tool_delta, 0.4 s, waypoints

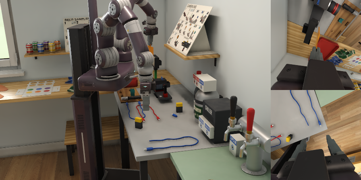R 31 538 1399, 0 100 1, -7 1 -100, 71. L 91 403 2311, -8 98 19, -92 0 -38, 2. Base. Camera 766, -1 31 95, 100 4 0

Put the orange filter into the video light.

L505478493506500524501 B500500500
